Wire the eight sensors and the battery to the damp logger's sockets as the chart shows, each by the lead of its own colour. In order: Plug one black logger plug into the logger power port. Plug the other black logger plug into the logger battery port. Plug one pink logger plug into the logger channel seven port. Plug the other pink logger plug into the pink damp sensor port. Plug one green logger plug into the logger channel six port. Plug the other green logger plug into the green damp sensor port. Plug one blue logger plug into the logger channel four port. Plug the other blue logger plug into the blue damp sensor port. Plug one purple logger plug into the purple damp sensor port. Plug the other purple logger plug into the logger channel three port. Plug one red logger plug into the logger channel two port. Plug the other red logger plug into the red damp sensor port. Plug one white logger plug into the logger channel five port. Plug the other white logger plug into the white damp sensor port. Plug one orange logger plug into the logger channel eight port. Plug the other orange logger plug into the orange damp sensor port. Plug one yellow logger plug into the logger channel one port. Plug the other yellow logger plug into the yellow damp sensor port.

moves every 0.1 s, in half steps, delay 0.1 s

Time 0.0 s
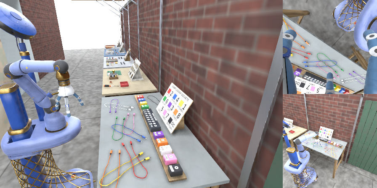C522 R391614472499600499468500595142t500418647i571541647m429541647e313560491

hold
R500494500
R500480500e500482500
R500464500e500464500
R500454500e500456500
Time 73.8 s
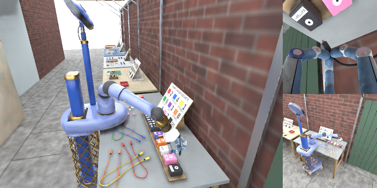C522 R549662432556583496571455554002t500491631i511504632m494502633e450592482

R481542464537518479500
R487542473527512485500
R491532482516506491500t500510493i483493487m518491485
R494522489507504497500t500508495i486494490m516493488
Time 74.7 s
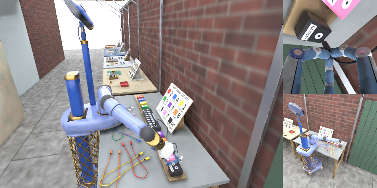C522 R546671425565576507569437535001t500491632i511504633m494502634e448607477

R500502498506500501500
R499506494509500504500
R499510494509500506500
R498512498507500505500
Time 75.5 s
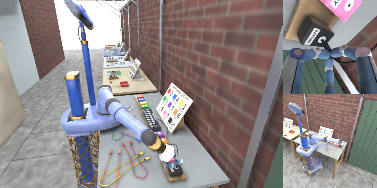C522 R545674424562577512572437530002t500491632i511504633m494502634e455613478

R500512500t500510492i483493486m518491484
Rt500511491i481492484m520490482
R500510500t500512491i481491484m521490481
hold
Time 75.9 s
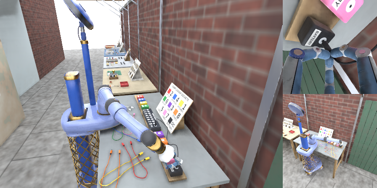C522 R545675424563577512572437530001t500492632i511504633m494502634e455614478

Rm521489481
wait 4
R502512500
R502518500
R502522500
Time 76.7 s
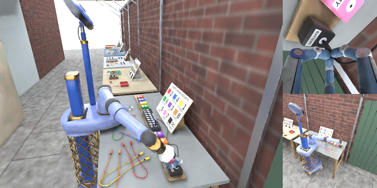C522 R545675424563577512572437530001t500492632i511505633m494503634e455614478

R500526500
R502526500500498502500
R502526500
R502526500
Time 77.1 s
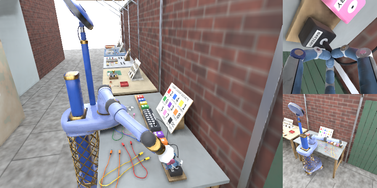C522 R545676424563577512571437530001t500494631i511506633m494504634e456615478

hold
hold
hold
R504516501
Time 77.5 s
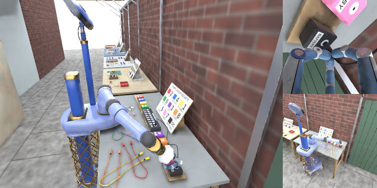C522 R545677424562577513572437530001t500493631i511506633m494504634e456615478

R504514501
R504512501
R504510501
R504514499
R504518499
R504520501
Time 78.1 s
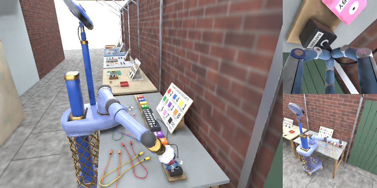C522 R545677424562577513572437530001t500493631i511506633m494504634e456615478

R504522501
hold
hold
R504518501
R502512500
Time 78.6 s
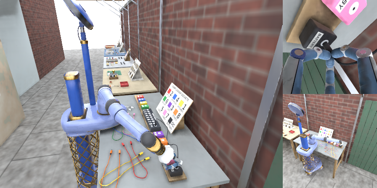C522 R545677424563577513572437530001t500493631i511506633m494504634e456615478

R502502500
R502494500
R502488500
R500484500
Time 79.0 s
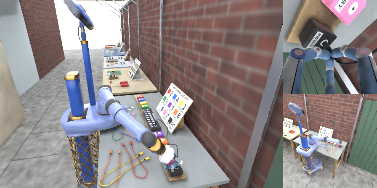C522 R545676424562578513572438530001t500492632i511504634m494502634e455614478

Ri480491483
Rt500513490
hold
Rm521489480
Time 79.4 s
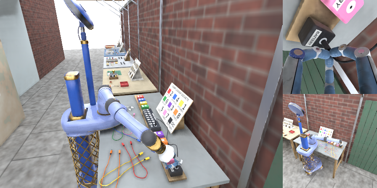C522 R545675424562578513572438530001t500492632i510502634m494502634e455613478

hold
R500498500
R500502500
R500506500
